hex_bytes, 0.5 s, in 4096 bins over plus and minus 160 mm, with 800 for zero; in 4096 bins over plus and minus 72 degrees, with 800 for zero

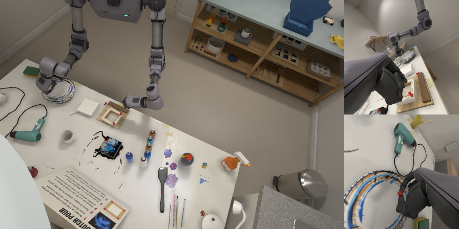R -620 1074 691, -7 92 39, -60 28 -75, 1, tips 15 34 109, 22 55 110, 5 45 64, -12 42 57, -28 40 52. L -133 1027 587, -42 91 9, 89 42 -19, 0, tips 21 -44 80, 20 -47 124, 5 -44 74, -11 -40 66, -27 -38 60. Base. Camera 1914, 13 88 46, 99 -14 0

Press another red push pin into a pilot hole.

D6171471C84996E5DEFFF8038217F57F37EB7EC8008007F580180E7F3800800800800800800800800800FFF800800800800800800800800800800800800800800800800800800
